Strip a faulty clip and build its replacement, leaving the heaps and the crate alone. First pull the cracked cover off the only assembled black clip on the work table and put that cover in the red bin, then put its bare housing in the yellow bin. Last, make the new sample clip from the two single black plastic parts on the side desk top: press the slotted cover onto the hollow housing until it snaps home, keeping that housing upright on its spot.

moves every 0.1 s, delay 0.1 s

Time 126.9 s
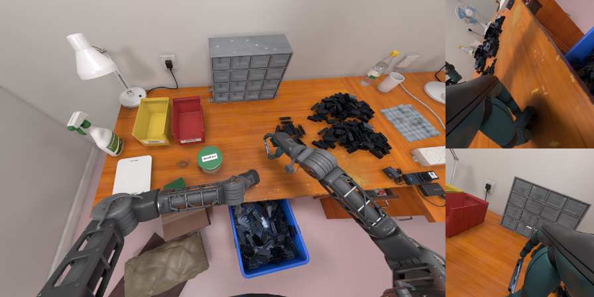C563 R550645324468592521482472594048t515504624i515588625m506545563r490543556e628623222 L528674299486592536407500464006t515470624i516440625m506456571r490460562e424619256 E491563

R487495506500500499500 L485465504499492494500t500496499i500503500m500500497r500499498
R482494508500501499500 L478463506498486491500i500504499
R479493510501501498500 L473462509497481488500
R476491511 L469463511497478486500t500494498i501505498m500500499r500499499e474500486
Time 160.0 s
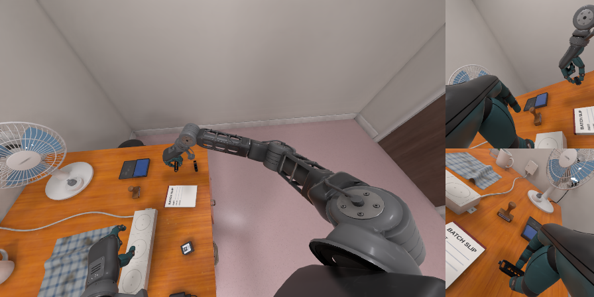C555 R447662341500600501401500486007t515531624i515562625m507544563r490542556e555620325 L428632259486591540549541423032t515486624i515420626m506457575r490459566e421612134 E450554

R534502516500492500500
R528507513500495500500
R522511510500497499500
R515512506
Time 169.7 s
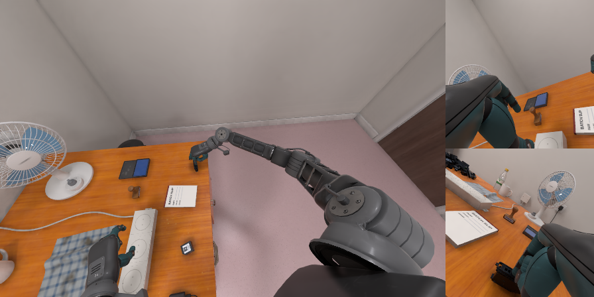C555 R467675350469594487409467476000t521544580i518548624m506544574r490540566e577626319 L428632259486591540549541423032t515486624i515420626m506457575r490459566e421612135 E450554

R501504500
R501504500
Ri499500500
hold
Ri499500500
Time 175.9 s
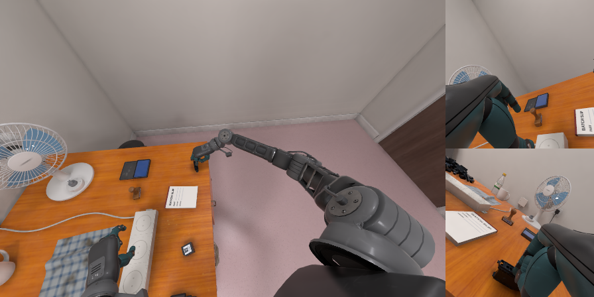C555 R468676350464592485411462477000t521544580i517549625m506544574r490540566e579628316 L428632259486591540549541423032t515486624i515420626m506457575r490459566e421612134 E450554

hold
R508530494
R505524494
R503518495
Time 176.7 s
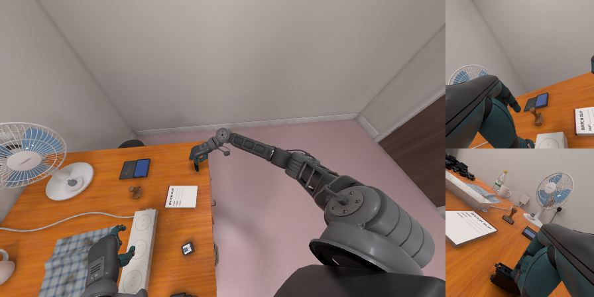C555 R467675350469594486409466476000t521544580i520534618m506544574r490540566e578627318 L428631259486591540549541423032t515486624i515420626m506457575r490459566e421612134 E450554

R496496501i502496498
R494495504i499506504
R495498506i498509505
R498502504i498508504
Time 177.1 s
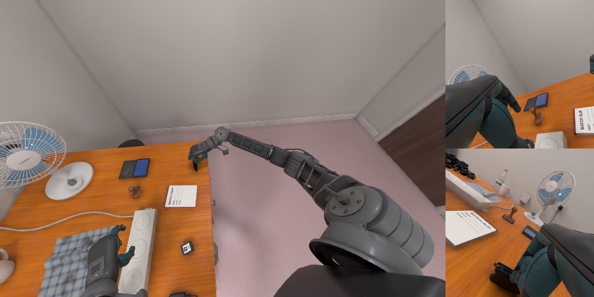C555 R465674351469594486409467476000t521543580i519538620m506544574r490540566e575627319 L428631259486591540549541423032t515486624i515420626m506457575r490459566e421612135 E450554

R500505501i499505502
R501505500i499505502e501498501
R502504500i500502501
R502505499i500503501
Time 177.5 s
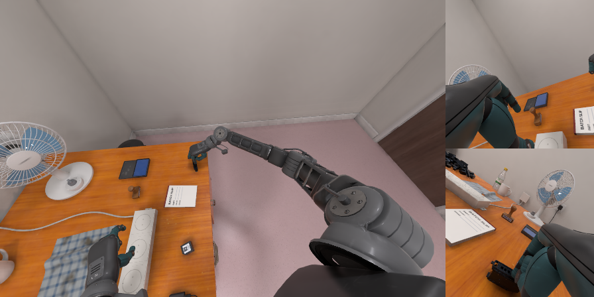C555 R465675352469594487409467476000t521544580i518544623m506544574r490540566e575626319 L428632259486591540549541423032t515486624i515420626m506457575r490459566e421612135 E450554

Ri499503501
Ri499504501
Ri499502501
Ri499503501
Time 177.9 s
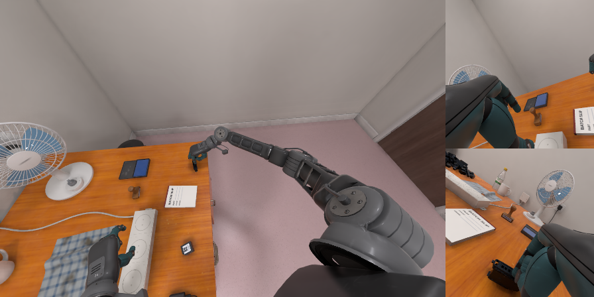C555 R465675352469594487409467476000t521544580i518545623m506544574r490540566e575626319 L428632259486591540549541423032t515486624i515420626m506457575r490459566e421612134 E450554

hold
R500504499i499505502
R500500499
R500497499i499505501
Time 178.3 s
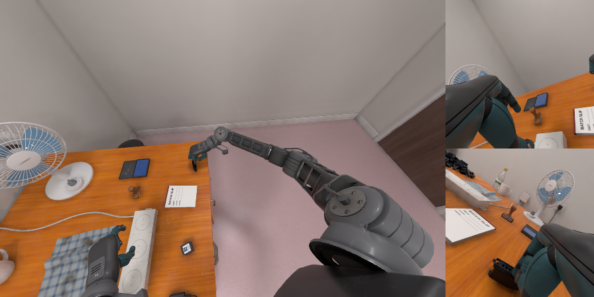C555 R465675352469594487409467476000t521544580i517548624m506544574r490540566e575626319 L428632259486591540549541423032t515486624i515420626m506457575r490459566e421612134 E450554

R500497500
Ri500499500
Ri501496499
hold
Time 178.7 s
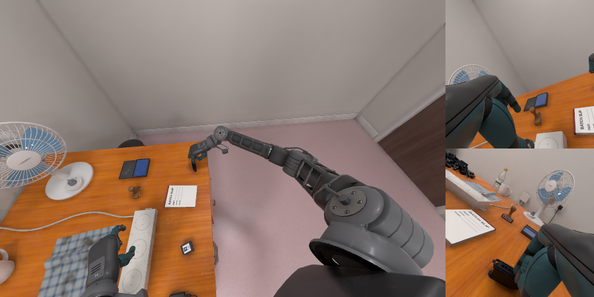C555 R465674352470594487409467476000t521544580i517551625m506544574r490540566e575626320 L428632259486591540549541423032t515486624i515420626m506457575r490459566e421612134 E450554

Ri500499500
hold
hold
R496500500
R493500499i500499500
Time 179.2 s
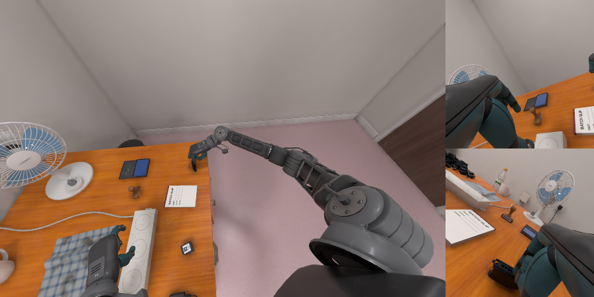C555 R465674352470594487409467476000t521544580i517549625m506544574r490540566e575626320 L428632259486591540549541423032t515486624i515420626m506457575r490459566e421612135 E450554

R494500499
R498501500
R501503500
R501504499
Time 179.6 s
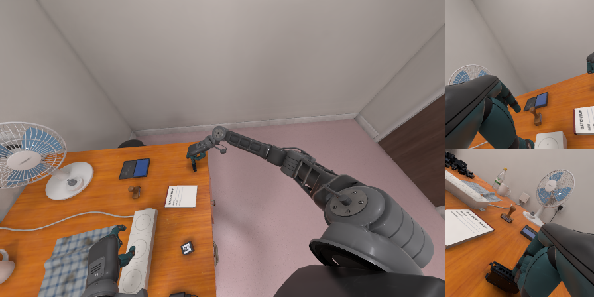C555 R463675352470594487409467476000t521544580i517547624m506544574r490540566e573626319 L428632259486591540549541423032t515486624i515420626m506457575r490459566e421612134 E450554

R501504499
R502504499
R503506499
R503508498i500502501
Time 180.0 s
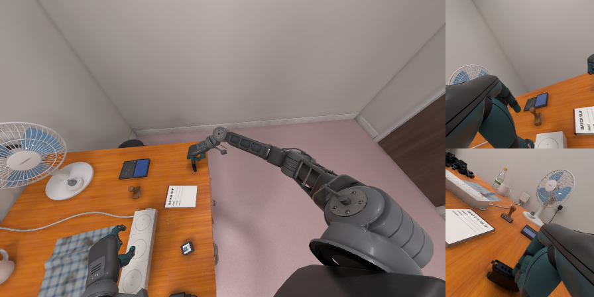C555 R464675352469594487409466476000t521544580i517547624m506544574r490540566e574627319 L428632259486591540549541423032t515486624i515420626m506457575r490459566e421612134 E450554

R504510497
R504512497
hold
Ri500498499
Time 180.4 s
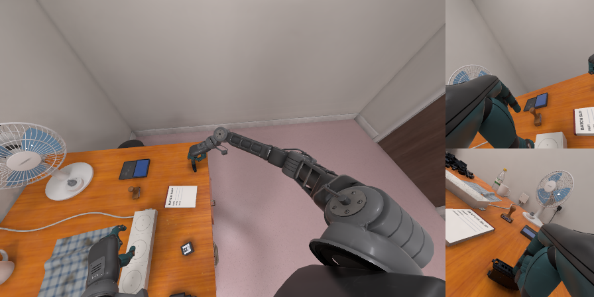C555 R464675352468594486409466476000t521544580i517550625m506544574r490540566e575627319 L428632259486591540549541423032t515486624i515420626m506457575r490459566e421612134 E450554

hold
hold
Ri499501500
hold
R503513497
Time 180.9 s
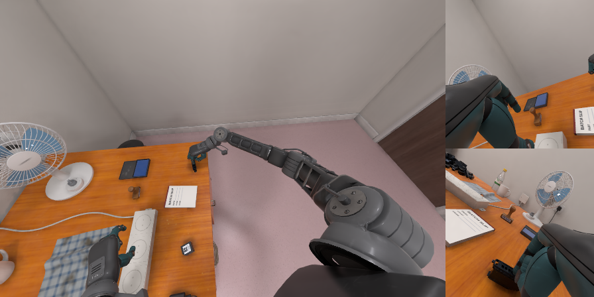C555 R464675352468594486409465476000t521544580i517550625m506544574r490540566e575627319 L428632259486591540549541423032t515486624i515420626m506457575r490459566e421612134 E450554

R504515496i500496499
R505517496i501495499
R506519495i501495498
R507520495i501494498
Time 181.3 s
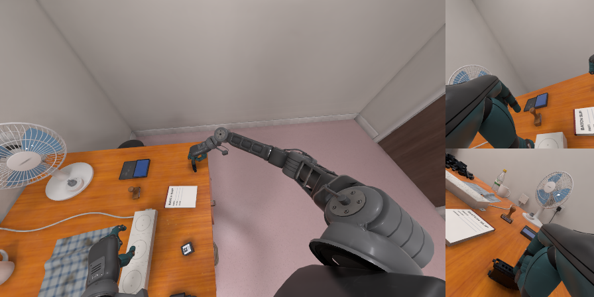C555 R465676352467593486409465476000t521544580i517551625m506544574r490540566e575627318 L428632259486591540549541423032t515486624i515420626m506457575r490459566e421612134 E450554

R506520494
Ri501494498
Ri501493498
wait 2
R506522494
R507524494i501492497
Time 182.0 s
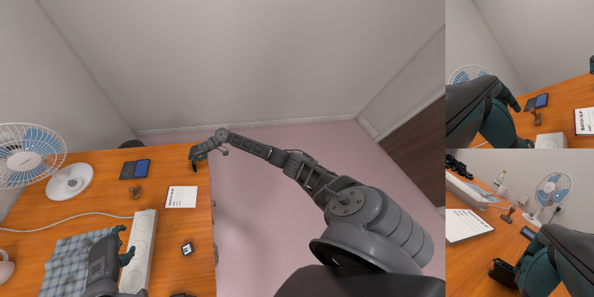C555 R465676352467593486410464476000t521544580i517551625m506544574r490540566e576628318 L428632259486591540549541423032t515486624i515420626m506457575r490459566e421612134 E450554

R508526494i501491497
R508528493i502490496
R507529493
Ri502487496
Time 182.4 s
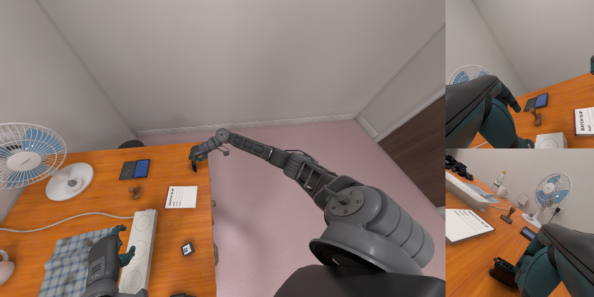C555 R465676352466593486410463476000t521544580i516553626m506544574r490540566e576628317 L428632259486591540549541423032t515486624i515420626m506457575r490459566e421612134 E450554

Ri502485495
Ri502484494
Ri503485495
Ri503485494
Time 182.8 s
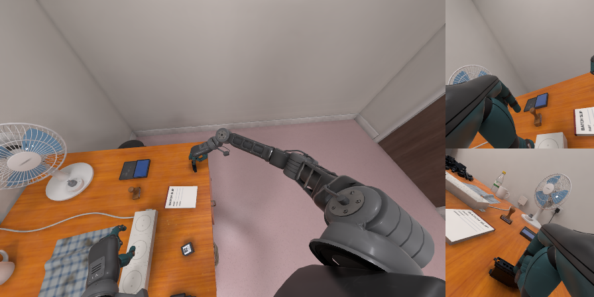C555 R465676351465593486410463477000t521544580i517551625m506544574r490540566e576628317 L428632259486591540549541423032t515486624i515420626m506457575r490459566e421612134 E450554

hold
R509530491i501486495
R509531489i500484493
R509533489
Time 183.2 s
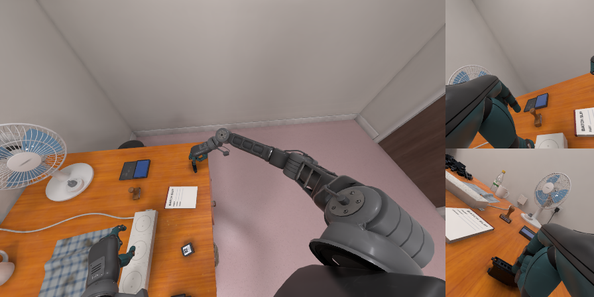C555 R465676352465593486410463477000t521544580i518551626m506544574r490540566e576628317 L428632259486591540549541423032t515486624i515420626m506457575r490459566e421612134 E450554

R509534490i502483493
hold
R509534491
Ri504483493
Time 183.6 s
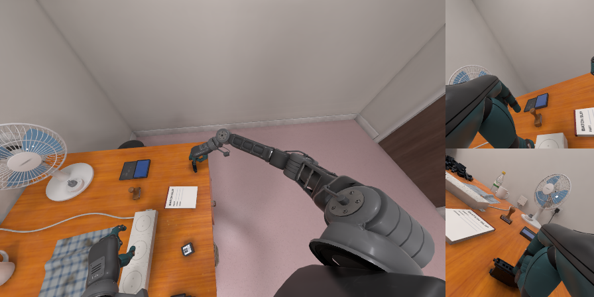C555 R465676351465593486410462477000t521544580i517550625m506544574r490540566e576628317 L428632259486591540549541423032t515486624i515420626m506457575r490459566e421612134 E450554

hold
hold
R507526493i504482492 Lt500512500i500488500
R506520494 Lt500523500i500477499
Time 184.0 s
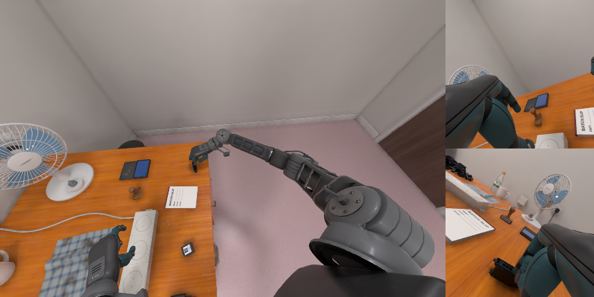C555 R465676351465593486410463477000t521544580i517550625m506544574r490540566e576628317 L428632259486591540549541423032t515486624i515420626m506457575r490459566e421612134 E450554

R504515496 Lt500524499i500477498
R504511497i504483492
R503506497
R502502498i503487494
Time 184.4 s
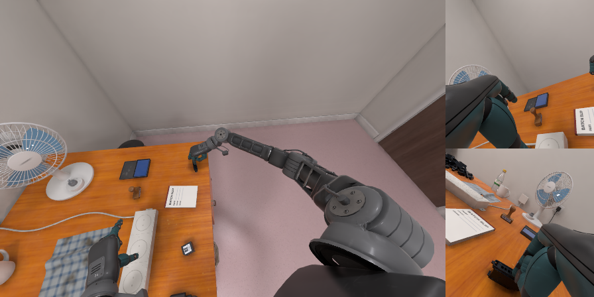C555 R465676352467593486409465477000t521544580i518543623m506544574r490540566e575628318 L428632259486591540549541423069t515510624i515395624m506457575r490459566e421612134 E450554

R500495499i502491495
R498488500i502494497
R498480501i499503501
R499476500i499507503
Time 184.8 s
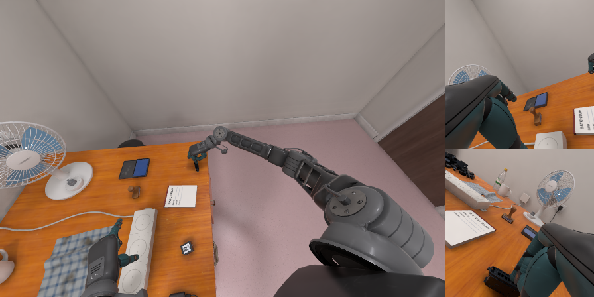C555 R464672351470594486409467476000t521543581i519537620m506544574r490540566e575626320 L428632259486591540549541423071t515512623i515395624m506457575r490459566e421612135 E450554

R501470498i499507503
R504465494500501500500i499505502e514486509
R509463488500505500500i499504502
R515465483500511500500i499504501
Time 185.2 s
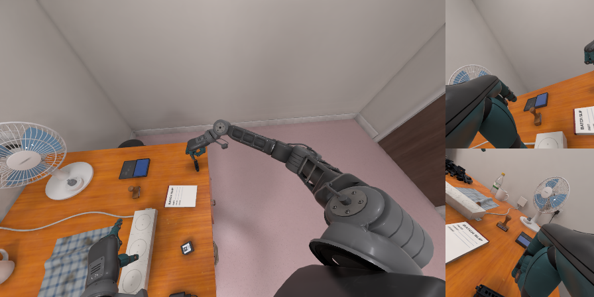C555 R465658350469594487408467478000t521544580i518545623m506544574r490540566e582620323 L428632259486591540549541423071t515512623i515395624m506457575r490459566e421612135 E450554

R518468478501514500500
R518470476501514500500
R516474478500513501500i500498500
R514477482500511501500
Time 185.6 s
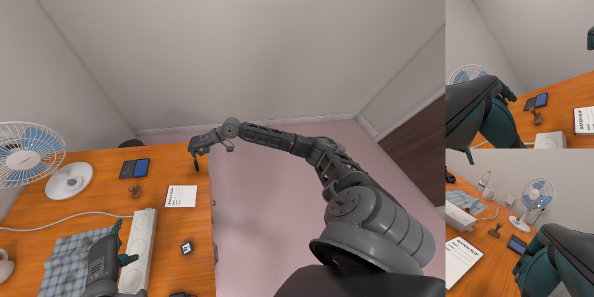C555 R472644341468595496406468496000t521544580i517548624m506544574r490540566e599609324 L428632259486591540549541423071t515512623i515395624m506457575r490459566e421612135 E450554

R511482485499509500500
R508486488499507500500i500501500
R504493493
R501498498500501500500
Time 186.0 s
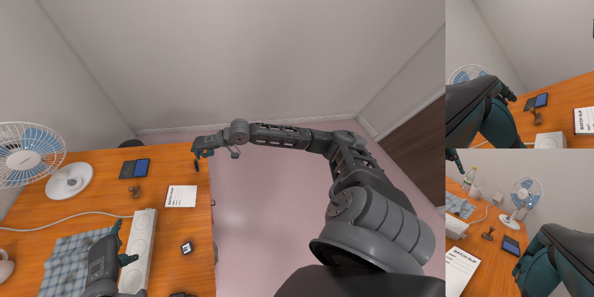C555 R477637335467594499406467507000t521544580i518546624m506544574r490540566e604603324 L428632259486591540549541423071t515512623i515395624m506457575r490459566e421612134 E450554

Ri500499500
hold
Ri500499500
Ri500501500
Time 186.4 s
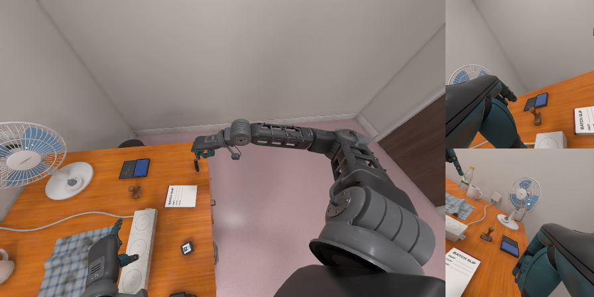C555 R477636335467594499406467508000t521544580i517546624m506544574r490540566e605602324 L428632259486591540549541423071t515512623i515395624m506457575r490459566e421612135 E450554

R501501501
hold
hold
Ri500502501
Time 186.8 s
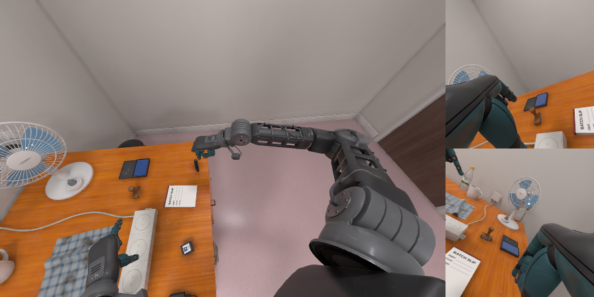C555 R477637335467594499406467508000t521544580i518545624m506544574r490540566e605602324 L428632259486591540549541423071t515512623i515395624m506457575r490459566e421612135 E450554

hold
hold
Rt500501502i499504501
Rt499498518i498517504m499501511r500499505
Rt497481538i498535504m498509532r499501525
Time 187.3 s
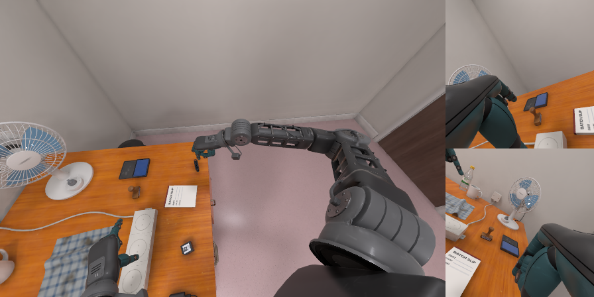C555 R477637335467594499406467508000t521544582i517548625m506544575r490540566e605602324 L428632259486591540549541423071t515512623i515395624m506457575r490459566e421612135 E450554

Rt495458540i503550500m498538546r498527550
Rt495449523i501540496m498559536r498555549
Ri505526495m500551516r498563526
Rt499483498m501524501r500535505
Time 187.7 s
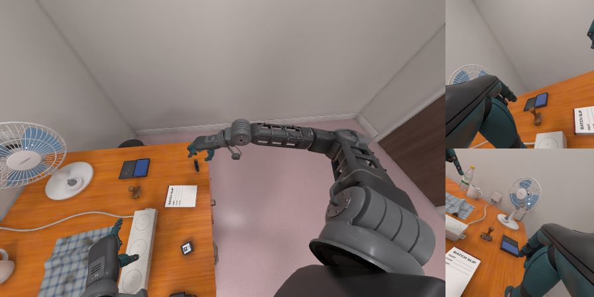C555 R477637335467594499406467508079t515499625i518597627m503590625r488578623e605602324 L428632259486591540549541423071t515512623i515395624m506457575r490459566e421612135 E450554

Rt500493498m500509499r500517498
Rm500503500
Rr500505499
Rt500499500
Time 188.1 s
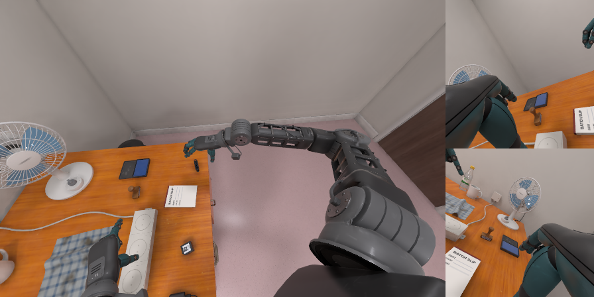C555 R477637335467594499406467508096t515488623i521601626m504606625r488606622e605602324 L428632259486591540549541423071t515512623i515395624m506457575r490459566e421612135 E450554

hold
hold
hold
hold
hold
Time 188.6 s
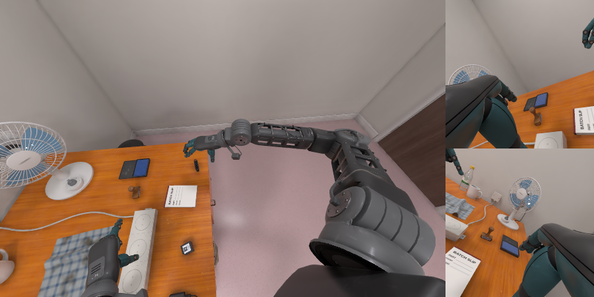C555 R477637335467594499406467508096t515487623i521601626m504606625r488607622e605602324 L428632259486591540549541423071t515512623i515395624m506457575r490459566e421612135 E450554

hold
hold
hold
hold
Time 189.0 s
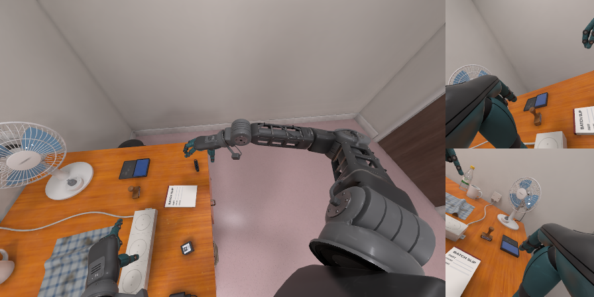C555 R477637335467594499406467508096t515488623i521601626m504606625r488607622e605602324 L428632259486591540549541423071t515512623i515395624m506457575r490459566e421612135 E450554

hold
hold
hold
hold
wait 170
done
